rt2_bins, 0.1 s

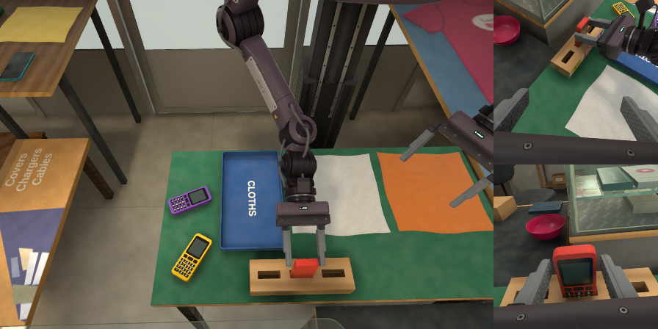R 474 -91 883, 94 9 -32, 9 -100 0, 58. L 347 131 1030, 39 -57 -73, -82 -57 1, 110. Base. Camera 693 -198 1539, -57 -4 -82, -7 100 0

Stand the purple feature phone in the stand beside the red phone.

0 120 126 130 127 130 131 121 128 128 128 128 128 128 0 128 128 128
